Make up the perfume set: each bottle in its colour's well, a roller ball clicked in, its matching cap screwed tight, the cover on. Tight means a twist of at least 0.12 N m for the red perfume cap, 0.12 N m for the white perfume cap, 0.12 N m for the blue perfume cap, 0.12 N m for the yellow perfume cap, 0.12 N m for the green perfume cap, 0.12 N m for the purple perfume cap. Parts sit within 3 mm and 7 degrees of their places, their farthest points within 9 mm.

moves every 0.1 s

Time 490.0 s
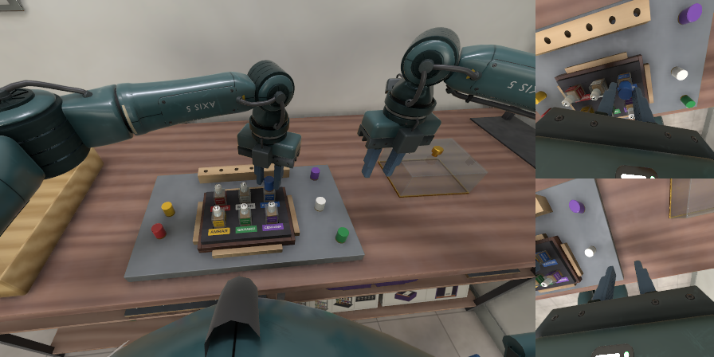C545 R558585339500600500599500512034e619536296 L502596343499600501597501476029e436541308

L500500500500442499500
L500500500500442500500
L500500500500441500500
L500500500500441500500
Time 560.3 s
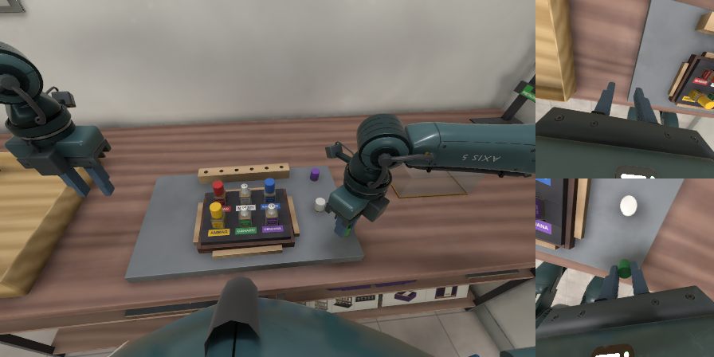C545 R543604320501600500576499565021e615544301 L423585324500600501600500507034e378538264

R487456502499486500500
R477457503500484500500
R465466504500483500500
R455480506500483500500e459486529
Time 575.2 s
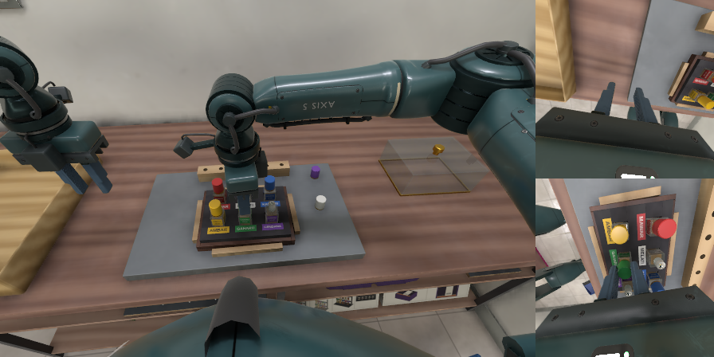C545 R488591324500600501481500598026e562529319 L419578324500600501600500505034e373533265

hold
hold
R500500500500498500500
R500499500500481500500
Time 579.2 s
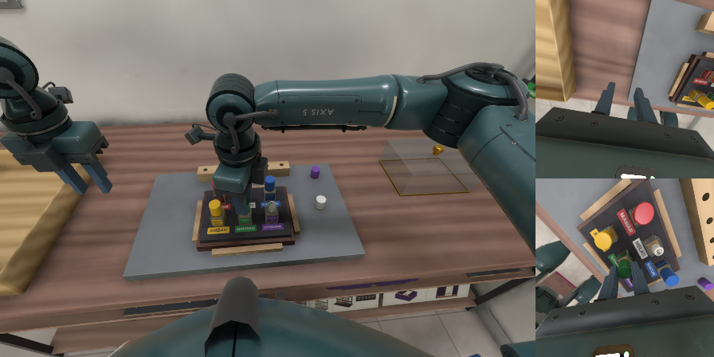C545 R488591324500600501523499597022e563535320 L419578324500600501600500505034e373533265

hold
R500500500500502500500
R500500500500519500500
R500501500500541500500
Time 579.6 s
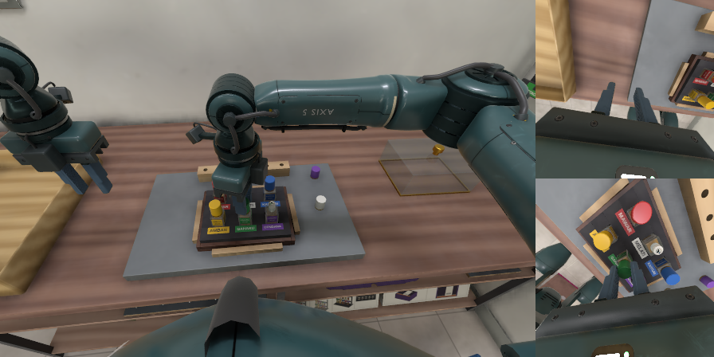C545 R488591324500600501532499595021e563535320 L419578324500600501600500505034e373533265

R500501500500555500500
R500501500500558500500e499498500
R500501500499558500500
R500501500499558500500
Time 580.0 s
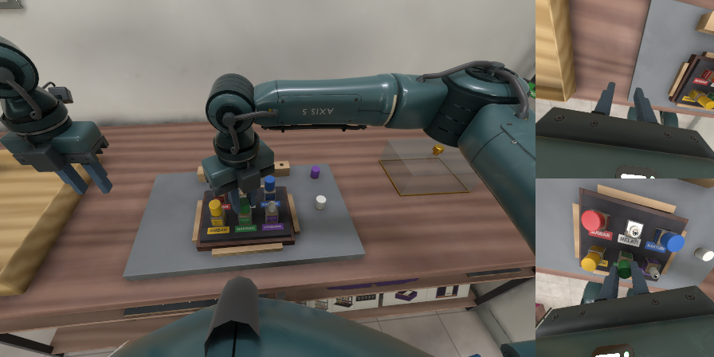C545 R488591324501600500591499543021e563535320 L419578324500600501600500505034e373533265

R500501500500559500500
R500501500500559500500
R500501500500559500500
R500501500500559500500e499497500
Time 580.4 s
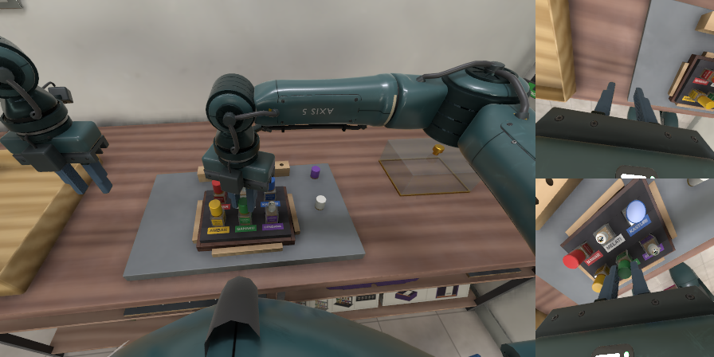C545 R488591324501600500592500461021e563535320 L419578324500600501600500505034e373533265

R500501500500559500500
R500501500500558500500
R500501500500558500500
R500501500500559500500
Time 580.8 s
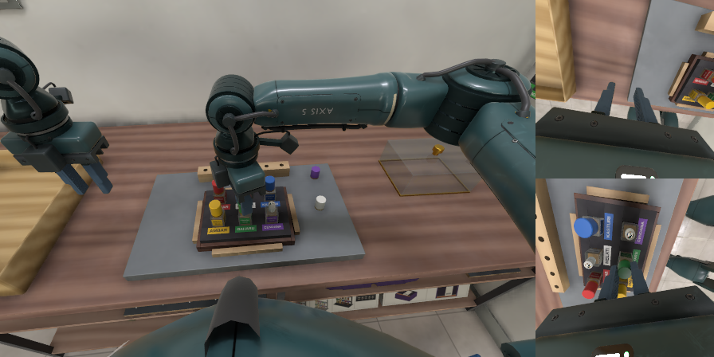C545 R488591324501600500533500406021e563534320 L419579324500600501600500505034e373533265

R500501500500559500500
R500501500500559500500
R500501500500559500500e500497500
R500501500500559500500
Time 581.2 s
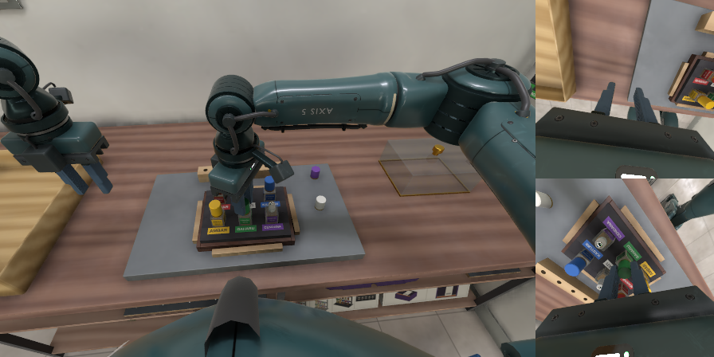C545 R488591324501600500452501412021e562534320 L419579324500600501600500505034e373533265

R500501500500558500500
R500501500500558500500
R500501500500558500500
R500501500500559500500e501496499
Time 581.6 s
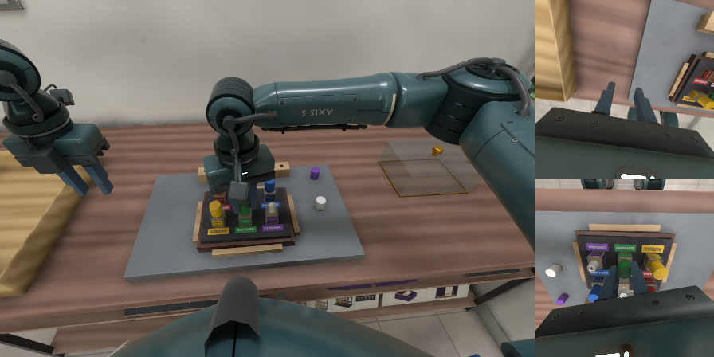C545 R488592324501600500403501476021e562534320 L419579324500600501600500505034e373534265

R500501500500559500500 Le500502500
R500501500500559500500
R500501500500559500500
R500501500500559500500
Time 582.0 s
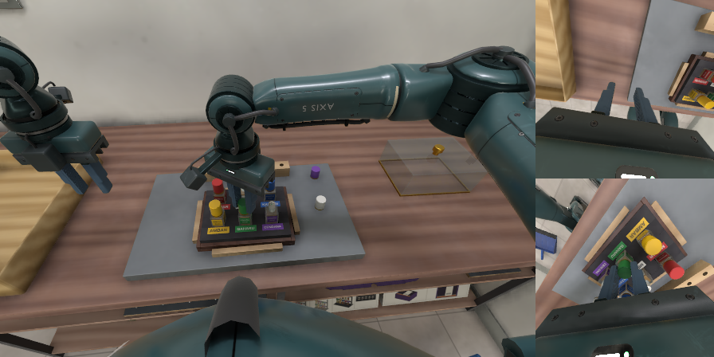C545 R488591324501600500418500557021e562531320 L419578324500600501600500505034e373533265

R500501500500558500500
R500501500500557500500
R500501500500540500500
R500501500500518500500
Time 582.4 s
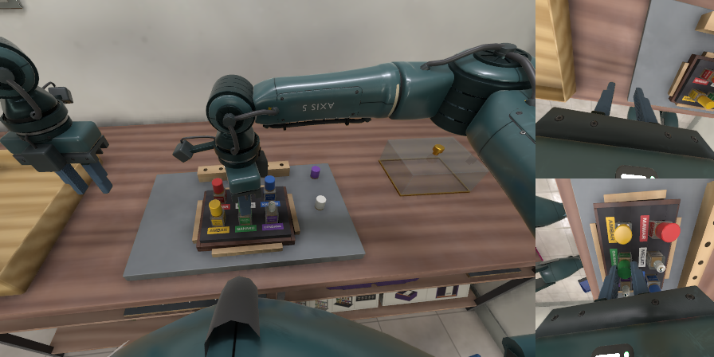C545 R488591324501600500477500597021e562530320 L419578324500600501600500505034e373533265

hold
hold
R500501500500500500510
R500501500500500500507
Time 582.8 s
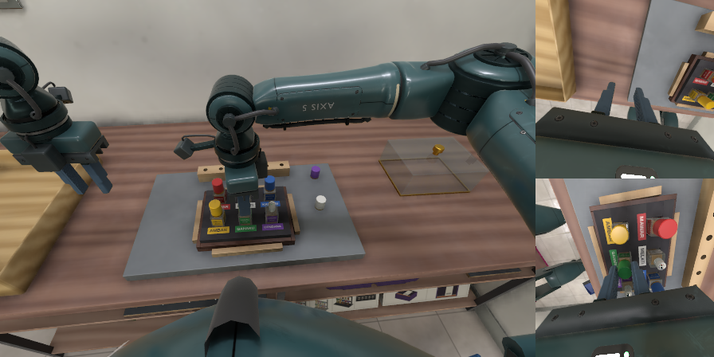C545 R488591324501600500481500598028e562530320 L419578324500600501600500505034e373533265

R500500500500498500500
R500499500500481500500
R500498500500459500500
R500499501500445500500
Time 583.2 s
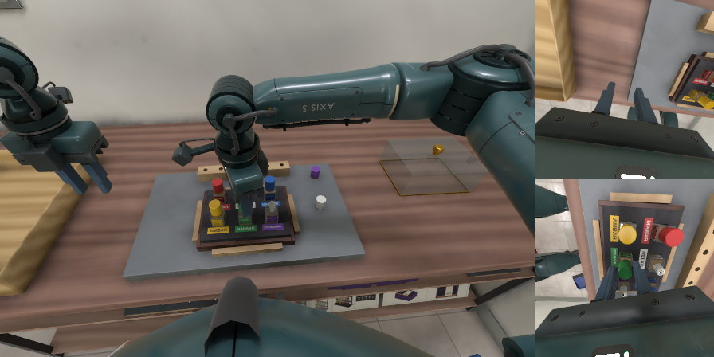C545 R488591324501600500455500590028e562530320 L419578324500600501600500505034e373533265

R500499501500442500500
R500500500500442500500
R500500500500441500500
R500500500500441500500
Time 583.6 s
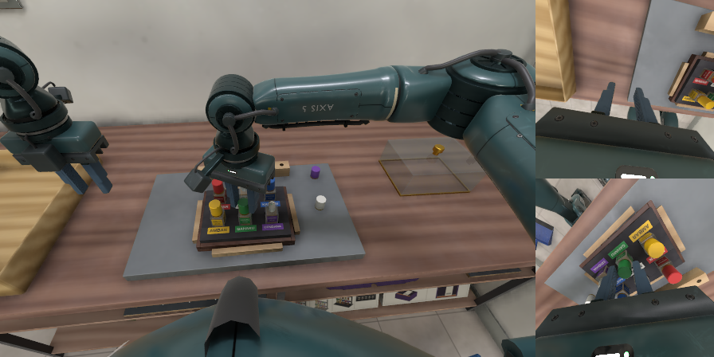C545 R488591324501600500404501527028e562532320 L419578324500600501600500505034e373533265

R500500500500442501500
R500500500500442501500
R500500500500442500500
R500500500501441500500
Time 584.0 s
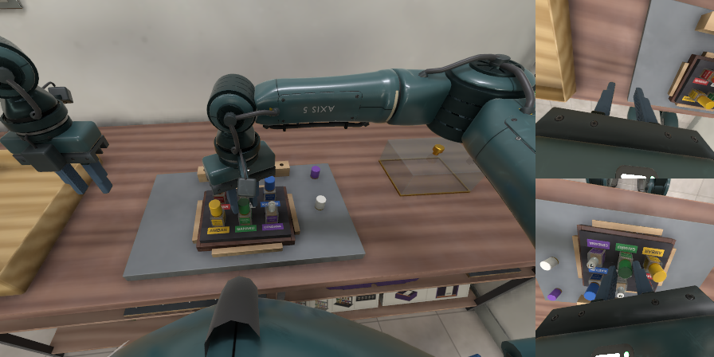C545 R488591324500600500415500447028e563533320 L419578324500600501600500505034e373533265

R499500500500443500500
R500500500500460500500
R500500500500482500500
hold
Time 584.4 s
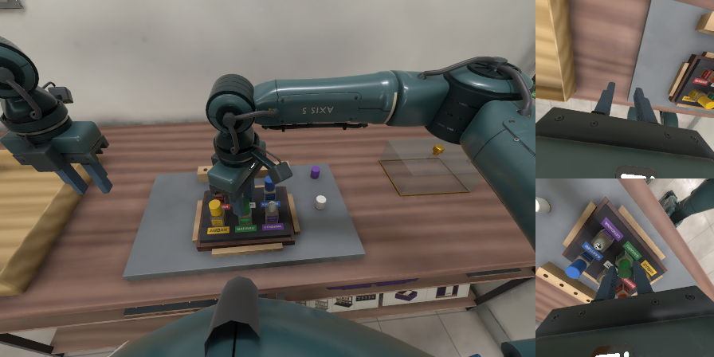C545 R488591324501600500457500410028e563534320 L419578324500600501600500505034e373533265

hold
R500500500500501500489
hold
hold
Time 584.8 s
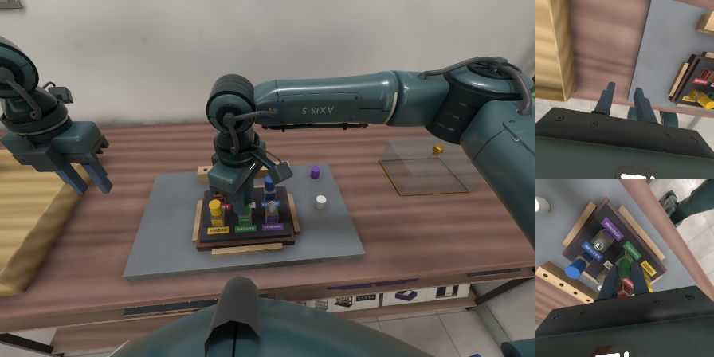C545 R488591324500600500457500410022e563534320 L419578324500600501600500505034e373533265

hold
R500500500500501500500
R500501500500517500495
R500502500500539500500
R500502500500552500500
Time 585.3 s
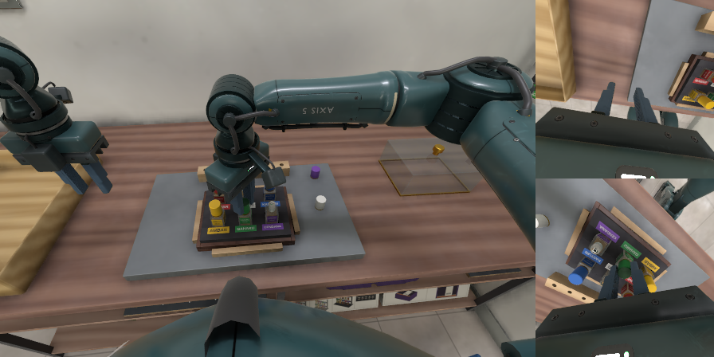C545 R488591324500600500435501424021e563534320 L419578324500600501600500505034e373533265

R500502500500555500500
R500502500500555500500e499497500
R500502500500555500500
R500502500500550500500
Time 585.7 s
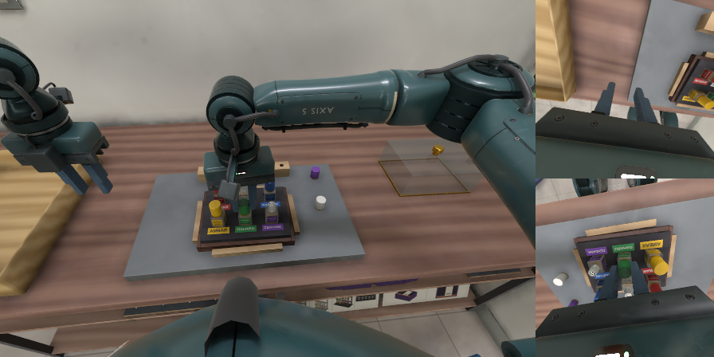C545 R488591325501600501400501491021e563533320 L419579324500600501600500505034e373533265

R500502500500544500500
R500502500500534500500
R500502500500525500500
R500502500500517500500
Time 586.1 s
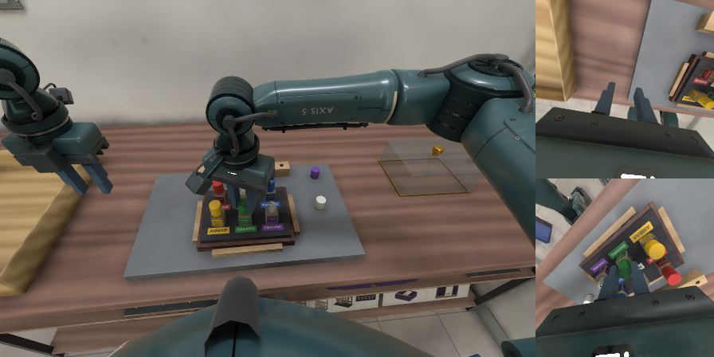C545 R488591324501600501407500538022e562533320 L419579324500600501600500505034e373533265

R500500500500496500500
hold
hold
hold
hold
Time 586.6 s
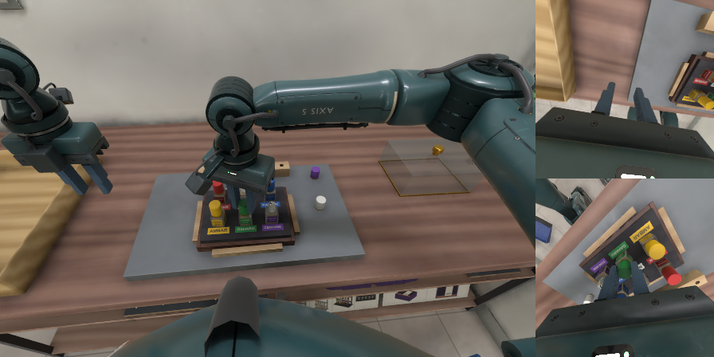C545 R488591324501600501406500535022e562533320 L419579324500600501600500505034e373533265

R500501500500506500500
R500502500499511500500
R500502500499509500500
hold
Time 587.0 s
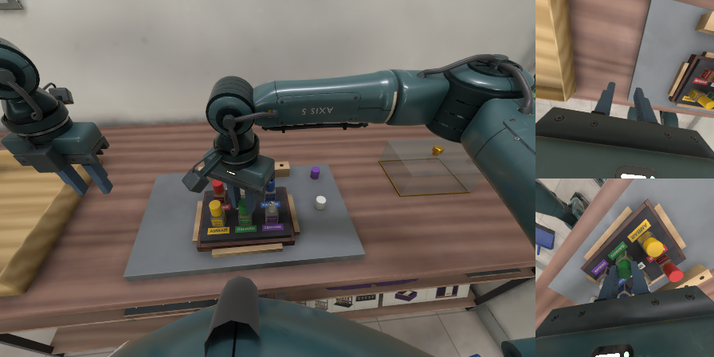C545 R488591324501600500409500543022e562533320 L419579324500600501600500505034e373533265

hold
R500500500500500500500
hold
hold
hold
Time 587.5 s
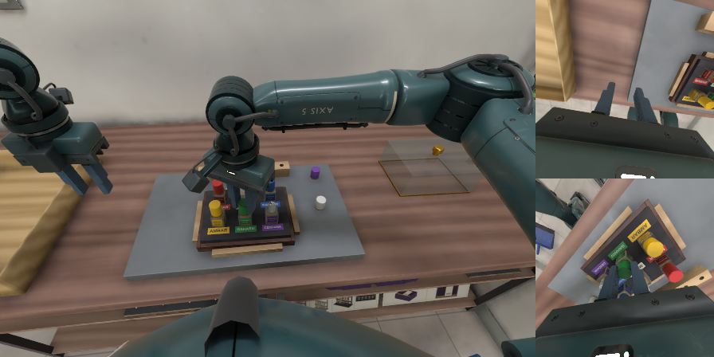C545 R488591324501600500409500542022e562533320 L419579324500600501600500505034e373533265

R500500500500501500512
hold
hold
hold
R500499500
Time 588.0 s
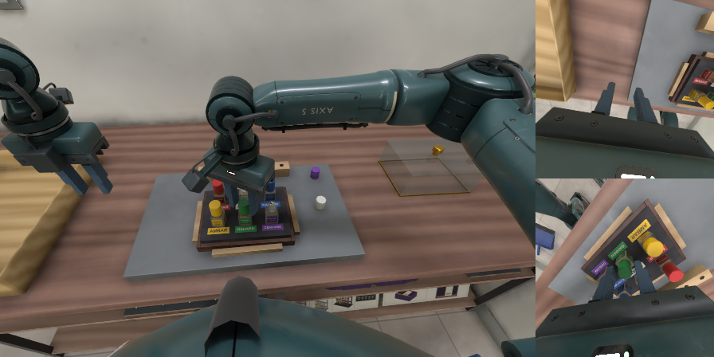C545 R488591324501600500410500543034e562533320 L419579324500600501600500505034e373533265

R500491500500493500500
R502481501500482500500
R511473504500469500500
R523472508500459500500
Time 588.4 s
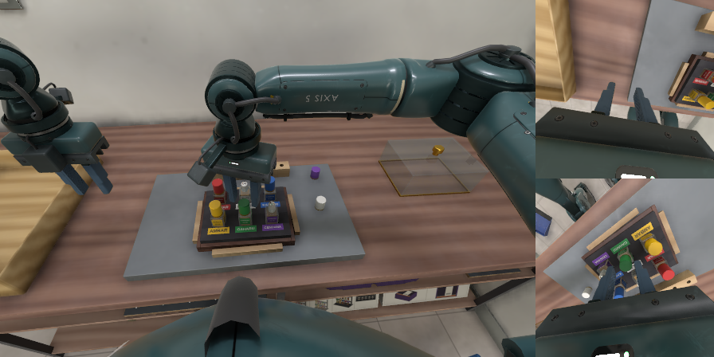C545 R490585325501600500402501520034e564530319 L419579324500600501600500505034e373533265

R535480513500454500500
R544492516500451500500
R549499517500450500500
R550501517500449500500
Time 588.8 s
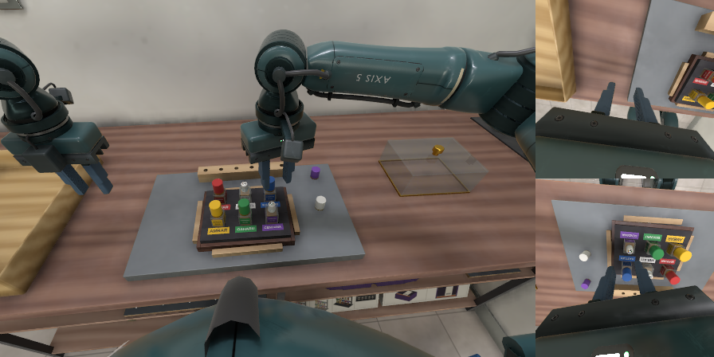C545 R507580331500600500411500454034e580530316 L419579324500600501600500505034e373533265

R550501517500449500500
R549503517500449499500
R540515514500450499500
R528530510500452500500
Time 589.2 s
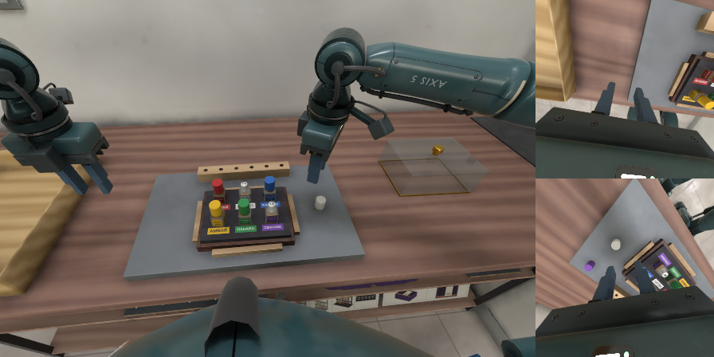C545 R526582338500600500463500407034e595533309 L419579324500600501600500505034e373533265

R515538506500457500500e512515493
R508537503501462500500e504512497
R503531501501472500500
R501525500500482500500
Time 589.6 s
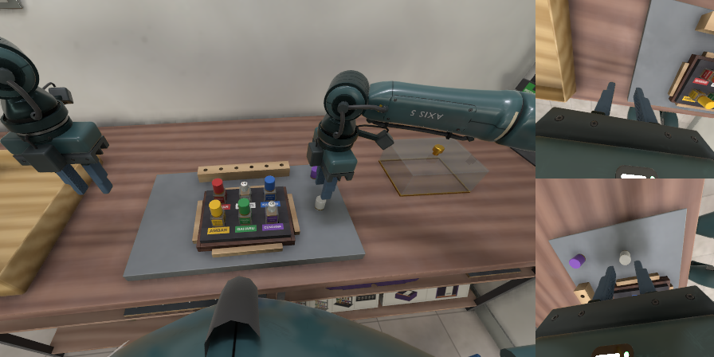C545 R531597339500600500516500401034e599539307 L419579324500600501600500505034e373533265

R500516500500491500500
hold
hold
R500499500500500500500
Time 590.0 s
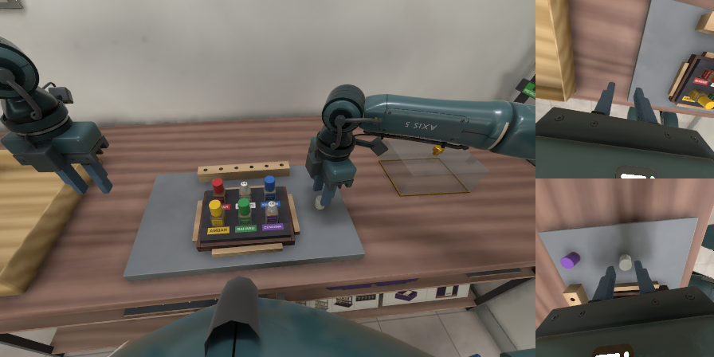C545 R531601339500600500524500403034e598541307 L419579324500600501600500505034e373533265

hold
R500500500 Le500495500
R501506499
R501512499
R501515499
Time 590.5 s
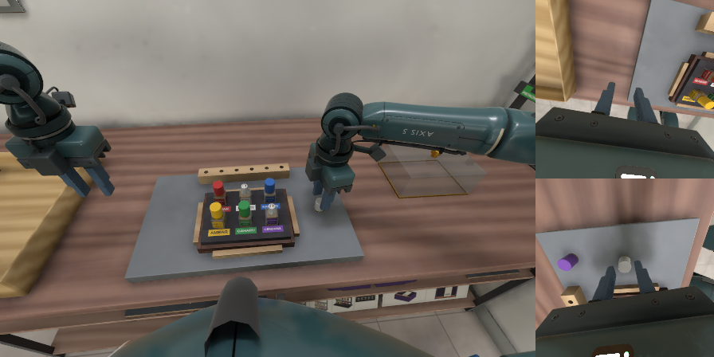C545 R534609341500600500526500403034e602547311 L423585324500600501600500507034e378538264

R501512500
R500507500
hold
R500500500
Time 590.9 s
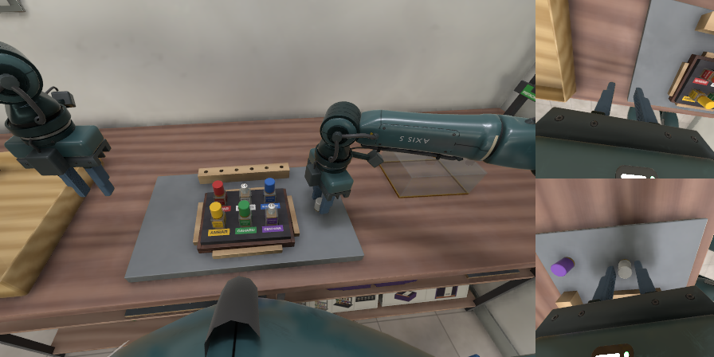C545 R535612341500600500526500403034e602548310 L423585324500600501600500507034e378538264

hold
R500500500500500500466
hold
hold
hold
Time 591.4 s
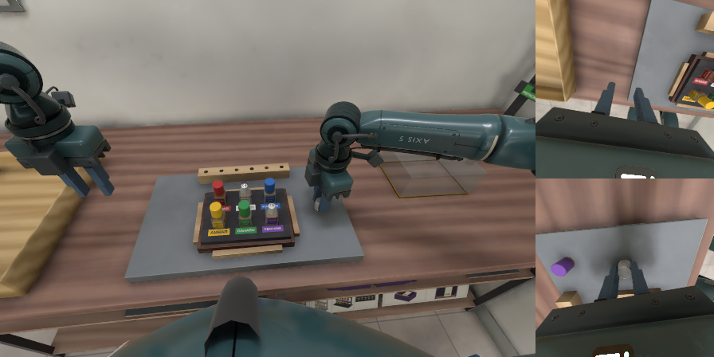C545 R535612341500600500526500403021e602548310 L423585324500600501600500507034e378538264

R500499500
R500490500500495500500
R500477500500487500500
R497466501500472500500
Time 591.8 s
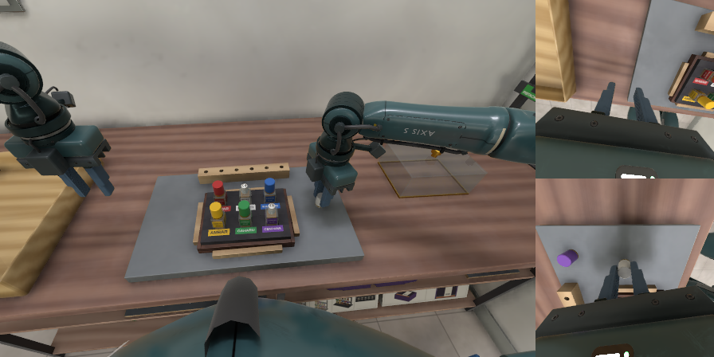C545 R534606341500600500538500408021e603546310 L423585324500600501600500507034e378538264

R494460500500457500500
R488459500500449499500
R481461500500448499500
R472470500500447500500
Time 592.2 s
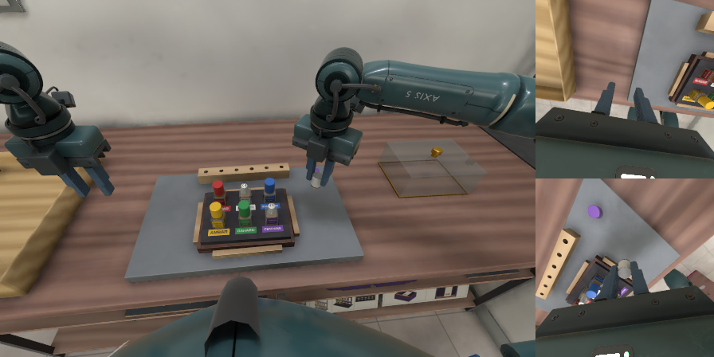C545 R528590341501600500589499455021e599540313 L423585324499600501600500507034e377538264

R464480501500447500500e470490515
R459491501500447500500e464492516
R456497500500447500500
R456500500500447500500
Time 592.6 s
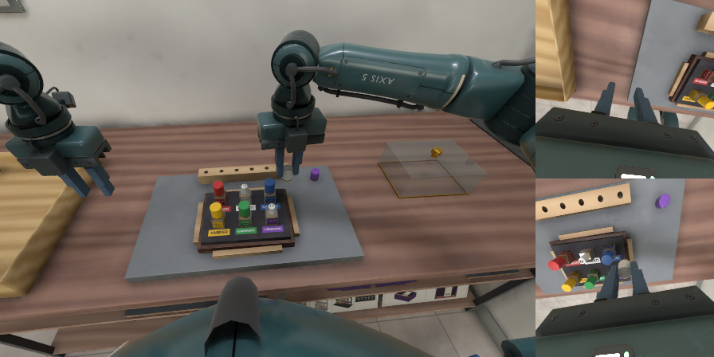C545 R511586341501600500596499529021e585537319 L423585324499600501600500507034e378538264

R456501500501448500500
R458502501501450501500
R461503501500453501500
R469507501500464500500
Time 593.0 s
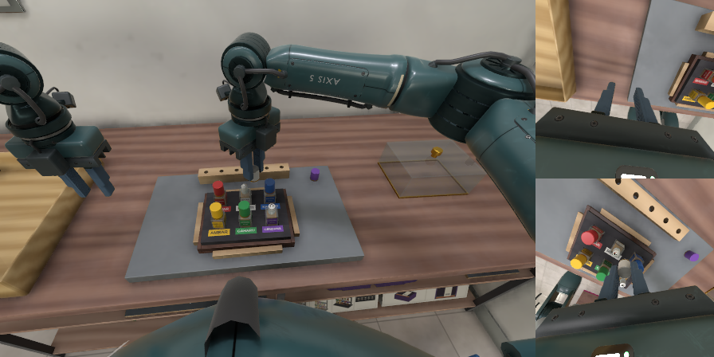C545 R496587341500600500561500579021e568538322 L423585324499600501600500507034e378538264

R478512500501477500500
R489510500501488500500
hold
R500500500
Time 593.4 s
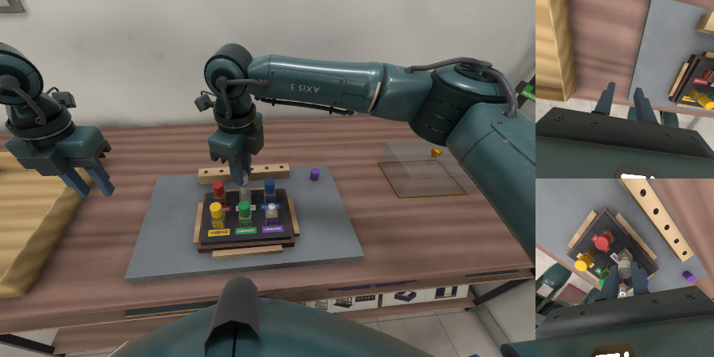C545 R490590341501600501542499591021e562539322 L423585324500600501600500507034e378538264

hold
hold
R501501500
R502503500
R502505500
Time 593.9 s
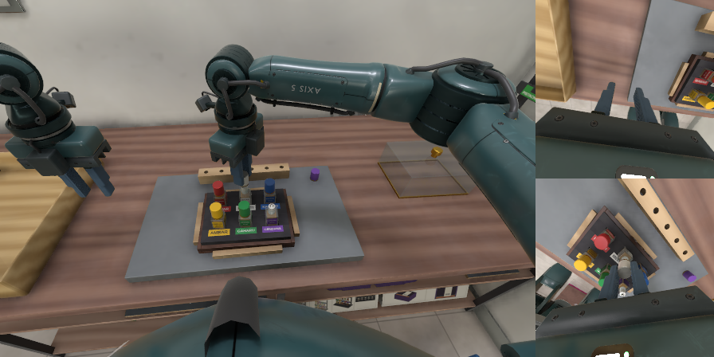C545 R490591340501600501542499591021e563539322 L423585324500600501600500507034e378538264

R501505500
R500505500
R500506500
R500507500
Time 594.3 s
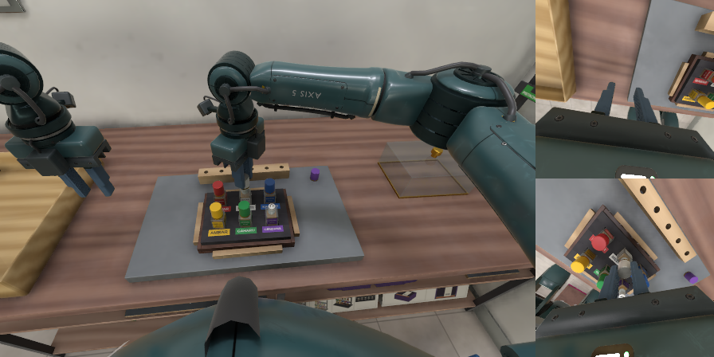C545 R491593341501600501542499591021e563540323 L423585324500600501600500507034e378538264

R500506500
R500506500
R500506500
R500506500
